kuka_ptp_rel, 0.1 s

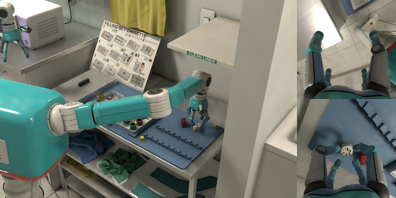R joints 79 92 -83 61 -73 83 99, 455 -665 812, 0 0 -100, 40 92 0, 45, tips 0 -29 123, 29 0 123, 0 30 122, -29 0 123. L joints 100 69 -50 106 -65 114 -22, 410 249 1010, 0 0 -100, 0 -100 0, 126, tips 0 73 123, 73 0 123, 0 -73 123, -73 0 123. Torso joints 265. Base. Camera -861 -922 1789, 78 29 -55, 35 -94 0

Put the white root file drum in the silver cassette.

R: PTP_REL {A1 -0.70, A2 -0.01, A3 -0.07, A4 0.41, A5 0.19, A6 -0.82, A7 0.15}
R: GRIP(44.9)
